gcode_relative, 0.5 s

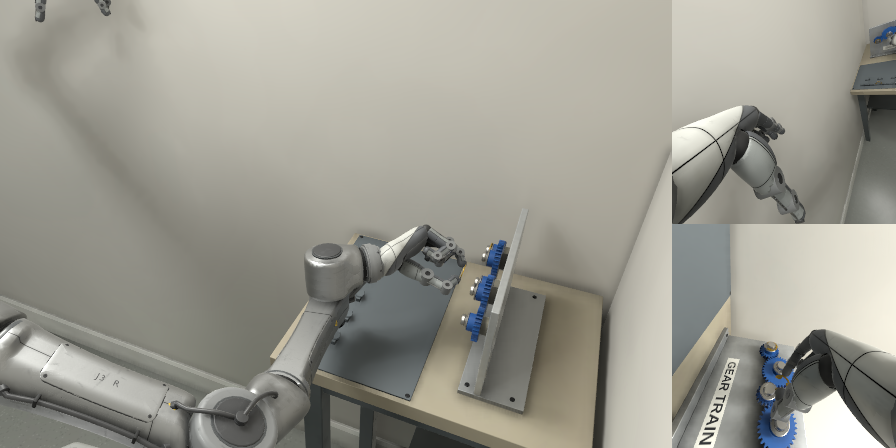R 830 -329 130, 62 -74 -26, 77 53 34, 10, tips 17 32 123, 18 69 124, 7 48 68, -11 47 60. L 396 404 451, 0 0 -100, -100 0 0, 104, tips 9 10 133, 25 -112 135, 6 -113 135, -11 -113 131. Base. Camera 280 -862 758, 40 71 -58, 87 -49 0

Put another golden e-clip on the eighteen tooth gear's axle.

T1 G91 G1 X7.2 Y-10.0 Z3.8 A-5.4 B-3.9 C0.6 S0.0
